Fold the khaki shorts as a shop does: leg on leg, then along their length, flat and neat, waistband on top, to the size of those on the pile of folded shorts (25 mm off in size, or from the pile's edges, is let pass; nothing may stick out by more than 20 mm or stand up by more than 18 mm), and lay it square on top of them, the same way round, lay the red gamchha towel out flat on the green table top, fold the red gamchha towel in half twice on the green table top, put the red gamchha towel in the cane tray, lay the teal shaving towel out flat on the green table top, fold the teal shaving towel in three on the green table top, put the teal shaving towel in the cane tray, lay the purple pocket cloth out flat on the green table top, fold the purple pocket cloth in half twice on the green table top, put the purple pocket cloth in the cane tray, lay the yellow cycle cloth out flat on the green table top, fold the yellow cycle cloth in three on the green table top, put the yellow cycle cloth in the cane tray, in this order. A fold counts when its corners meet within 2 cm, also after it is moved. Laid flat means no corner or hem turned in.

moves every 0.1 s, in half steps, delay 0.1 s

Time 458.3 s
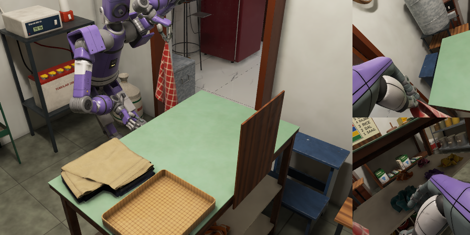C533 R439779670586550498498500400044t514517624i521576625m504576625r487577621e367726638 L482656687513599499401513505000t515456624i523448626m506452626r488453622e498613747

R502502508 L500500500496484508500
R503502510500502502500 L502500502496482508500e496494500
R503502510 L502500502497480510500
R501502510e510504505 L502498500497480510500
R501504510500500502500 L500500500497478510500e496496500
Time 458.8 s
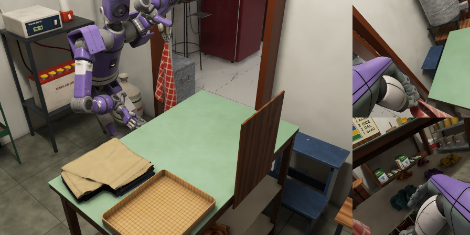C533 R440780672586551498497500400044t514517624i521576625m504576625r487577621e368727640 L482656687505600498401505489000t515456624i523447626m506452626r488453622e497612746

R503502510500500504500 L502500500496478508500
R503502512 L502500500494478508500
R503502512500502502500 L502500502495480510500
R503504510500502502500 L502500502497480510500
R503502510 L502498500497480510500
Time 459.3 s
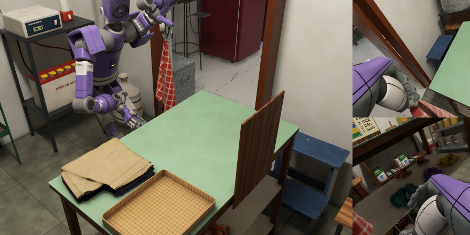C533 R440780675585553497496500400044t514517624i521576625m504576625r487577621e370729642 L482657687497600494405495471000t515455624i523447626m506452626r488453622e497612746

R503502510500500502500 L500500500496480508500
R503502510e495506512 L500500502496478508500e498496504
R503504510500500502500e489508515 L500500502497478510500
R501504510500502502500e489508515 L502498500495480510500
R503502510500502502500e497506512 L502500500495480510500
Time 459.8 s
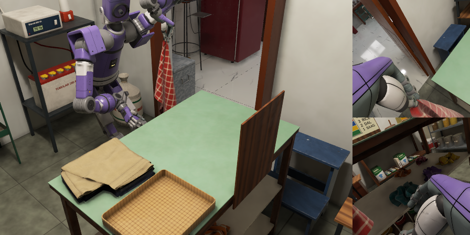C533 R441781677584555497496500400044t514517624i521576625m504576625r487577621e369731645 L482656687490599489412486454000t515455624i523447626m506452626r488453622e497612747

R503502510 L502500502497478510500
R503502510500500502500 L500500502497478510500
R503502510 L500500500496480508500
R503502510500500502500 L502500500496480508500
R503504510500502502500 L502500502497480510500
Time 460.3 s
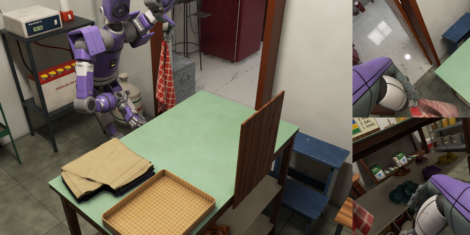C533 R442782680583556496495501400044t514517624i521576625m504576625r487577621e369732648 L482656687485597484424478439000t515455624i523447626m506452626r488453622e498612747

R503504510500502504500 L500500502495480510500
R503502512e495506514 L500500502494480508500
R501502510e487506515 L500500502496482508500
R500502506e487506513 L500500500498488506500
Re492504506 L502500500498494504500
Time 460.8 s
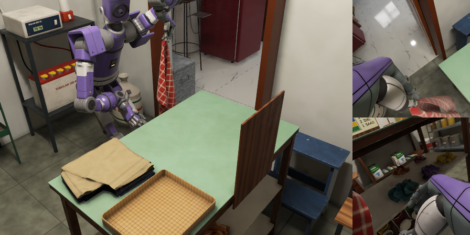C533 R442783682582557496494500400044t514517624i521576625m504576625r487577621e368733651 L482656687480595477436470429000t515455624i523447626m506452626r488453622e498613749

hold
L500500500500498500500
hold
hold
hold
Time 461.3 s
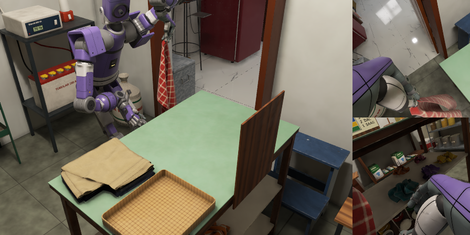C533 R442783682582557496494501400044t514517624i521576625m504576625r487577621e367734651 L482657687480595477437470428000t515455624i523447626m506452626r488453622e498613749

hold
hold
hold
hold
hold
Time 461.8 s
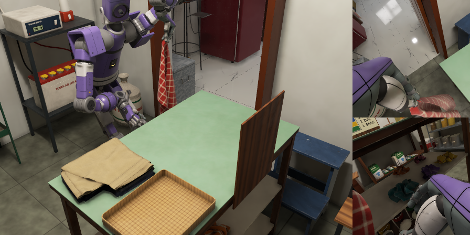C533 R442783682582557496494501400044t514517624i521576625m504576625r487577621e368734651 L482657687480595477437470428000t515455624i523447626m506452626r488453622e498613749

hold
hold
hold
hold
hold
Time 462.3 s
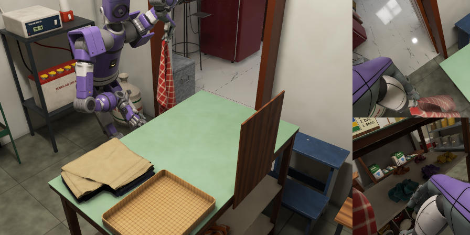C533 R442783682582557496494501400044t514517624i521576625m504576625r487577621e368734651 L482657687480595477437470428000t515455624i523447626m506452626r488453622e498613749

hold
hold
hold
hold
hold
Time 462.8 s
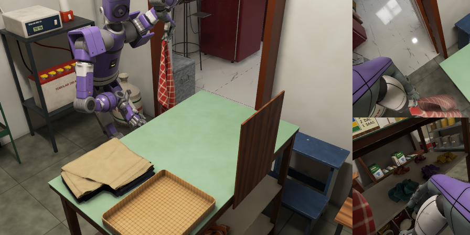C533 R442783682582557496494501400044t514517624i521576625m504576625r487577621e368734651 L482657687480595477437470428000t515455624i523447626m506452626r488453622e498613749

hold
hold
hold
hold
hold
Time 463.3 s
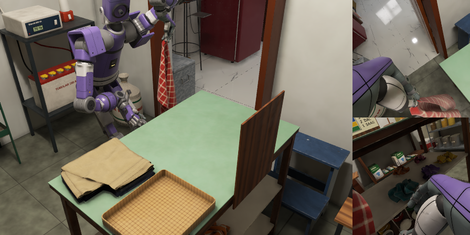C533 R442783682582557496494501400044t514517624i521576625m504576625r487577621e368734651 L482657687480595477437470428000t515455624i523447626m506452626r488453622e498613749

hold
hold
hold
hold
hold
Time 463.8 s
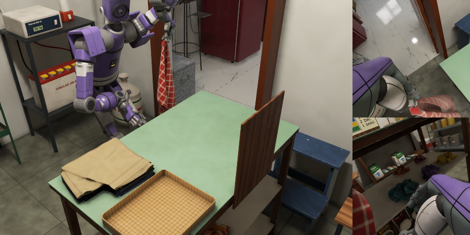C533 R442783682582557496494501400044t514517624i521576625m504576625r487577621e368734651 L482657687480595477437470428000t515455624i523447626m506452626r488453622e498613749

hold
hold
hold
hold
hold
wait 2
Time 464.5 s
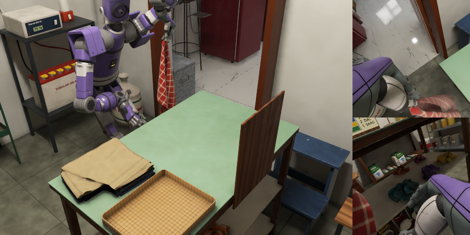C533 R442783682582557496494501400044t514517624i521576625m504576625r487577621e368734651 L482657687480595477437470428000t515455624i523447626m506452626r488453622e498613749

hold
hold
hold
hold
hold
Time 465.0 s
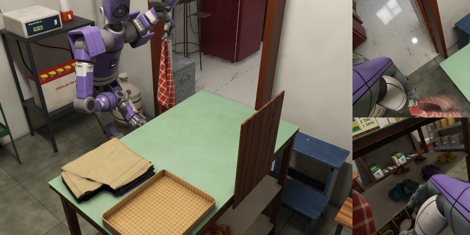C533 R442783682582557496494501400044t514517624i521576625m504576625r487577621e368734651 L482657687480595477437470428000t515455624i523447626m506452626r488453622e498613749

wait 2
R502506498500494498500
R504516496500488496500
R504524492502480492500
R505530490501474490500
R507534488501472488500
R509532487501470488500
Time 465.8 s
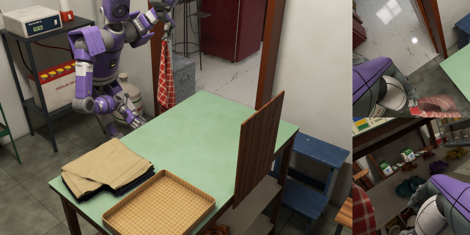C533 R443788681585552509510501400044t514517624i521576625m504576625r487577621e367731646 L482657687480595477437470428000t515455624i523447626m506452626r488453622e498613749

R507530488503470488500
R509528487503472490500e515486475
R511528487503472488500
R513526487503472488500
R515526491507472488500
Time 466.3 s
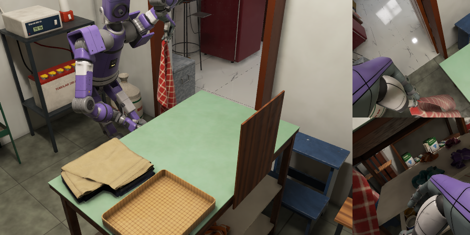C533 R446795679585542532535500406044t514517624i521576625m504576625r487577621e370728641 L482656687480595477437470428000t515455624i523447626m506452626r488453622e498613749

R522524495509472487500
R526524500507474488500
R530522502507474488500
R536522506509472487500
R539518508509474489500
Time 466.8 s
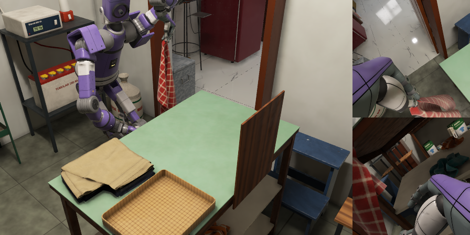C533 R452801679579529555557501418044t514517624i521576625m504576625r487577621e379729642 L482657687480595477437470428000t515455624i523447626m506452626r488453622e498613749

R533514508507480490500
R522510505504486492500
R512506503502492496500
hold
hold
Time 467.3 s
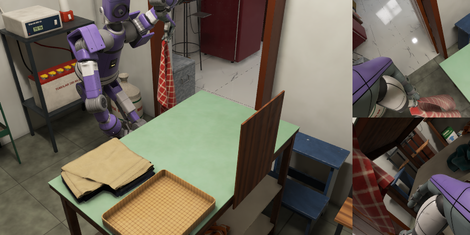C533 R458803681572521567568500427044t514517624i521576625m504576625r487577621e385730646 L482657687480595477437470428000t515455624i523447626m506452626r488453622e498613749

hold
R508502504
R519504509500498500500
R529504518500496500500
R535506524500494500500
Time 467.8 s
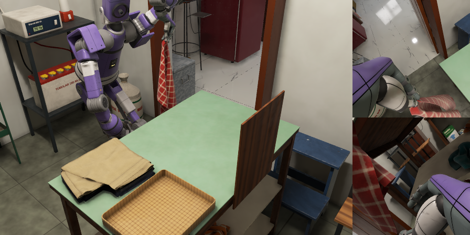C533 R462804683571521568569500428044t514517624i521576625m504576625r487577621e387731648 L482657687480595477437470428000t515455624i523447626m506452626r488453622e498613749

R536506530
R534504530
R532502534
R532502532e506510530
R526502529e504510528
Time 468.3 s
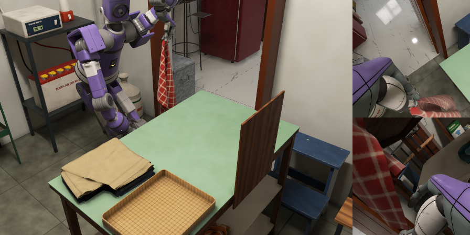C533 R471805691569521569570501429044t514517624i521576625m504576625r487577621e392733656 L482657687480595477437470428000t515455624i523447626m506452626r488453622e498613749

R519502519
R511500511
hold
hold
hold
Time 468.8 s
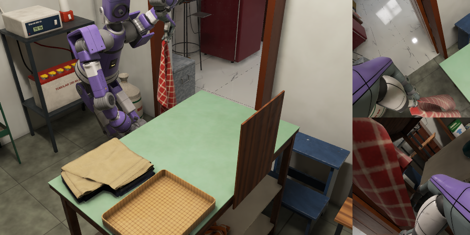C533 R473805694570521569570500429044t514517624i521576625m504576625r487577621e393734659 L482657687480595477437470428000t515455624i523447626m506452626r488453622e498613749

Rt501503500i500498500m500497500r500498500
Rt501505500i500496500m500495500r500495500
hold
Rt500504500i500496500m500495500r500496500
Rt500503500i500496500m500495500r500496500
Rt500503500m500495500r500496500
Rt500503500i500496500m500495500r500496500
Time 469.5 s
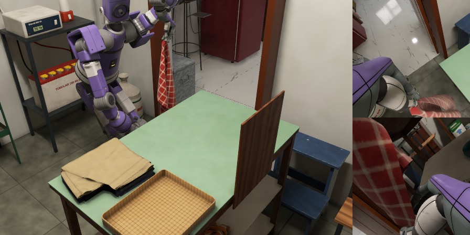C533 R473805694570521569570500429031t515523624i521570625m504568625r487571621e393734659 L482657687480595477437470428000t515455624i523447626m506452626r488453622e498613749

Rt500503500i500497500m500495500r500496500
Rt500503500i500497500m500495500r500496500
Rt500503500i500497500m500495500r500496500
Rt500503500i500497500m500495500r500496500
Rt499503500i500497500m500495500r500496500
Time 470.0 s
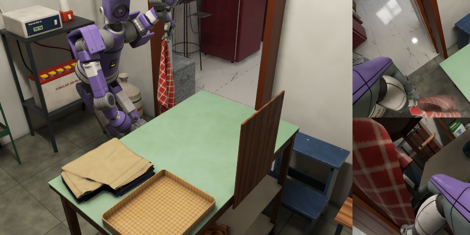C533 R473805694570521569570500429021t516527624i521566625m504561625r487565621e393734659 L482657687480595477437470428000t515455624i523447626m506452626r488453622e498613749

Rt499504500i500496500m500495500r500496500
Rt500504500m500495500r500496500
Rt500504500i500496500m500495500r500496500
Rt500504500i500496500m500495500r500496500
Rt500504500i500496500r500496500
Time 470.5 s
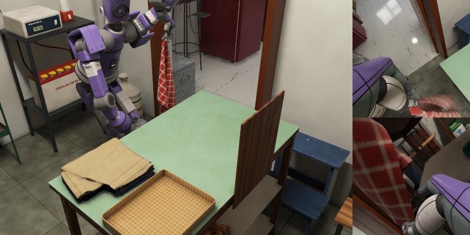C533 R473805694570521569570500429009t515533624i521561625m504553625r487559621e393734659 L482657687480595477437470428000t515455624i523447626m506452626r488453622e498613749

Rt500504500i500496500r500496500
Rt500504500i500496500r500496500
Rt500504500i500496500r500495500
Rt500504500i500496500m500496500r500495500
Rt500504500i500496500r500495500
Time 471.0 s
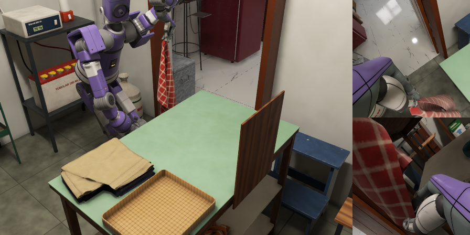C533 R473805694570521569570500429000t515538624i521555625m504551625r487552621e393734659 L482657687480595477437470428000t515455624i523447626m506452626r488453622e498613749

Rt500505500i500495500r501496500
Rt500507500i500494499
Rt500503499i500493498
Rt501516494i499490496m501493496r500499500
Rt502529487i498484493m501489494
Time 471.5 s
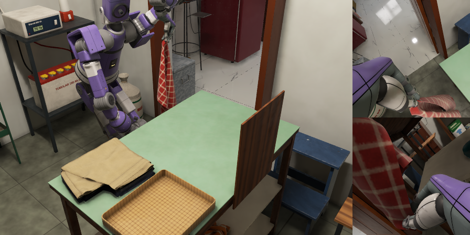C533 R473805694570521569570500429000t516538626i522552626m504550627r488547621e393734659 L482657687480595477437470428000t515455624i523447626m506452626r488453622e498613749

Rt504539480i497479490m502487493
Ri498478489
hold
hold
hold
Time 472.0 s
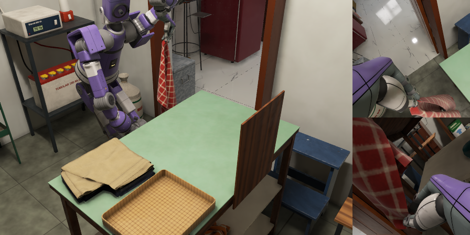C533 R473805694570521569570500429000t516541625i521552626m502547625r488547621e393734659 L482657687480595477437470428000t515455624i523447626m506452626r488453622e498613749

hold
hold
hold
hold
hold
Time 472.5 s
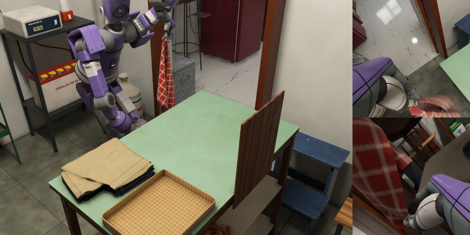C533 R473805694569521569570500429000t516541625i521552626m502547625r488547621e393734659 L482657687480595477437470428000t515455624i523447626m506452626r488453622e498613749

hold
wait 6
Re492502502
Re480506505
Re473508510
Re471510512
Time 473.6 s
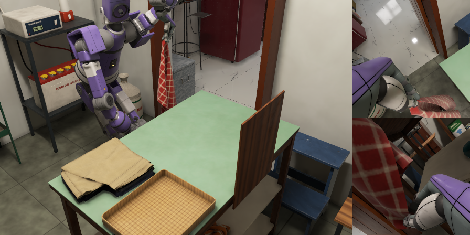C533 R473805694569521569570501429000t516541625i521552626m502547625r488547621e390735660 L482657687480595477437470428000t515455624i523447626m506452626r488453622e498613749

Re473508514
Re475508516
Re477508517
Re479508519
R494498492498500502500 L502502500500504500500
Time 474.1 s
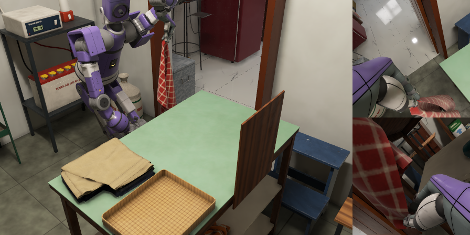C533 R473805693569521569570500429000t516541625i521552626m502547625r488547621e384738664 L482657687480595477437470428000t515455624i523447626m506452626r488453622e498613749

R485492483496498504500 L502504502500508500500
R474484465492498508500 L504508502500514500500
R463474454491498511500 L506512502502518498500
R457470446489496513500 L508514504502522498500
R456466442489496513500 L508514506502524498500
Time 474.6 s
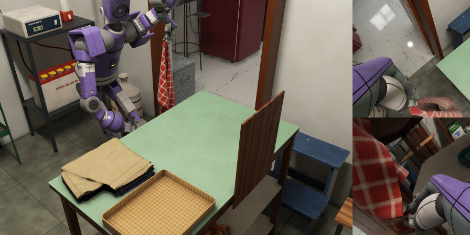C533 R466801685566531568572501430000t516541625i521552626m502547625r488547621e370734653 L483659688478596481428471437000t515455624i523447626m506452626r488453622e500615750

R459466444489496513500 L510514505500524498500
R459464446489496513500 L508514504500524498500
R461464446491496511500 L508514504502522498500
R461464446491496511500 L508514504502522498500
R463464444489496513500 L510514503502524498500
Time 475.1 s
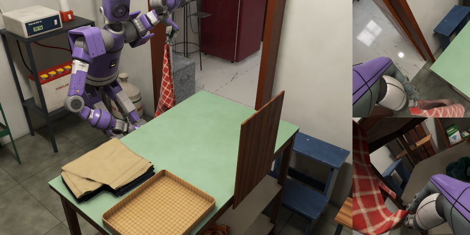C533 R455792670559545567574503432000t516542625i521552626m502547625r488547621e353725641 L485663689476596486416473453000t515455624i523448626m506451626r488453622e503619752

R463462448489496513500 L510514503500524498500e507510514
R463460448489496513500 L510514505500524498500e505508516
R465460450489496513500 L508514506502524498500
R465460450489496513500 L508514504502524498500
R467460452489496513500 L508514504500522498500
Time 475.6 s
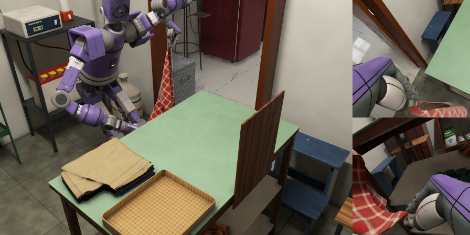C533 R445783657551559563576505435000t516542625i521552626m502547625r488547621e339716638 L488666690476597492407474472000t515455624i523448626m506451626r488453622e505622755

R467458450489496513500 L510514505500520498500
R467456450489496513500 L510514505500518498500
R467456448489496513500e474444467 L510514505500518498500
R467456448489496513500e480438463 L510514505500518498500
R469452446489498515500e482432463 L510514505500518498500
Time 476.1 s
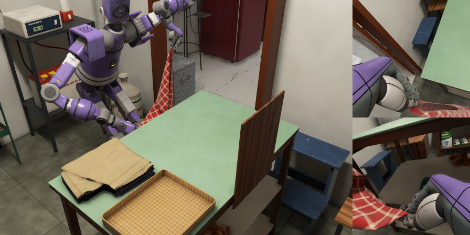C533 R436772643541570558577507437000t516542625i521553626m502547625r488547621e331703632 L490670692476597496404476488000t515455624i523448626m506451626r488453622e507626759

R467450448489496515500e484428465 L510514505500518498500
R469450448489496513500e488424465 L510514505500518498500
R469450448489496513500 L510514507502518498500
R471448448489496513500 L512514507500518498500
R473450452491496515500 L510514505500518498500
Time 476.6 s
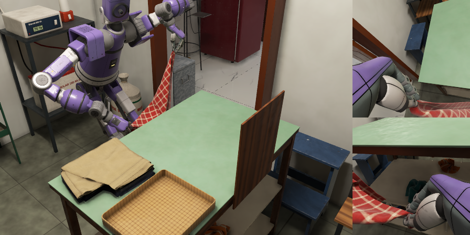C533 R427759629530580551578511438000t516542625i521553626m502547625r488547621e328683624 L493674693477597500403477504000t515455624i523448626m506451626r488453622e508630763

R475446453489496515500 L510514505500518498500
R475446453489496513500 L510514505500518498500
R477444455489496513500 L512516505500518498500
R481444457489498513500 L512514505500516498500
R484442461489498515500 L512514505500516498500
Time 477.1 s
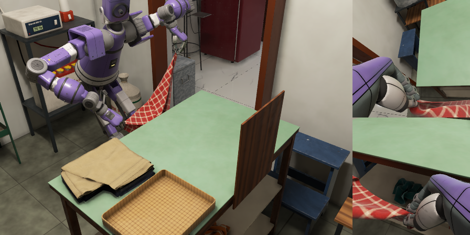C533 R420745617518588544578514439000t516542625i521553626m502547625r488547621e327664620 L496678695479598504404479519000t515455624i523448626m506450627r488453622e510634768

R486442463489496515500 L510514505500518498500
R488440467489496513500 L510516505500520498500
R492440468489498511500 L512514505500518498500
R492438468489500511500 L512514503500518498500
R492436468487500511500 L512514503498518498500
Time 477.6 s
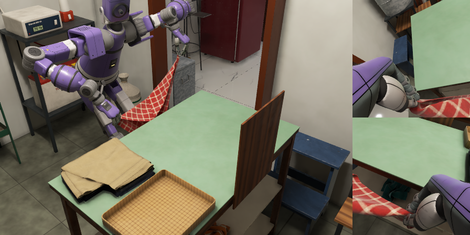C533 R417730608507593535578517439000t517543624i521553626m502547625r488547621e327651621 L499681696482598507408480534000t515455624i522448626m506450627r488453622e510638772

R494432468487500511500 L512514503498520498500
R494432470489500511500 L514514503500518498500
R496432470489500511500 L514516501500518498500
R498430472487500511500 L514516501500518498500
R500428474487500511500 L514514503498518500500
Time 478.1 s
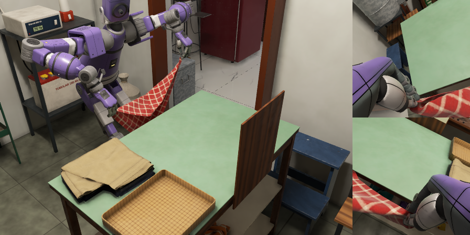C533 R415713600498597524576517437000t517543624i521553626m502547625r488547621e328642623 L503685697484598509415482549000t515455624i522449626m506450627r488453622e510643777

R501428476489500511500e510468503 L514514503498518500500
R503426476489500511500e516458505 L516514501500518498500
R505424476489500511500 L516514501500520498500e495506516
R505434480490500509500 L514512501498516498500e495506514
R505446486492500506500 L510508501498512498500
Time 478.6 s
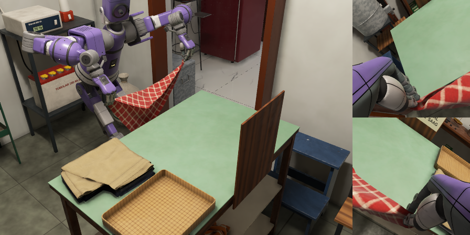C533 R416694594489598514574517435000t517543624i521553626m502547625r488547621e331632624 L507689697487599511424483562000t514455624i522449626m506449627r488453622e510646782

R504466492494500504500 L506506500500508500500
hold
hold
hold
hold
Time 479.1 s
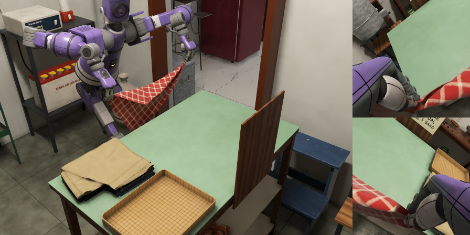C533 R416690592487598511574517435000t517543624i521553626m502547625r488547621e333629625 L507690697487599511426483565000t514455624i522449626m506449627r488453622e510646782

hold
hold
hold
hold
hold
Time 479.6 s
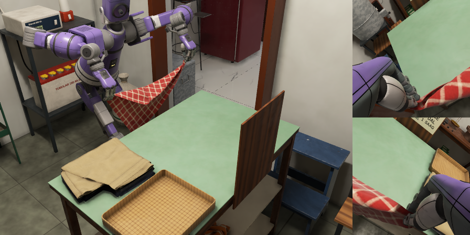C533 R416690592487599511574517435000t517543624i521553626m502547625r488547621e333629625 L507690697487599511426483565000t514455624i522449626m506449627r488453622e510646782

hold
hold
hold
hold
hold
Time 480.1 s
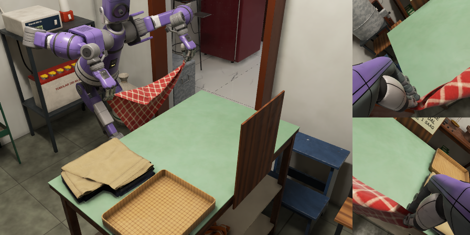C533 R416690592487599511574517435000t517543624i521553626m502547625r488547621e333629625 L507690697487599511426483565000t514455624i522449626m506449627r488453622e510646782

hold
hold
hold
hold
hold
R502514500498500498500 L502516498500500498500
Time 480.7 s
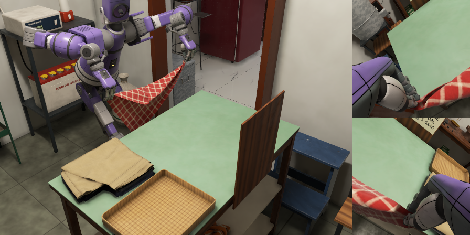C533 R416690592487599511574517435000t517543624i521553626m502547625r488547621e333629625 L507690697487599511426483565000t514455624i522449626m506449627r488453622e510646782

R504532498496500496500 L504534496498500496500
R508552494494500492500 L508556494496502496500
R513564491489500489500 L512566491496502494500
R517566489489500487500 L513568489496500494500
R521562487489500489500 L515560487494500494500
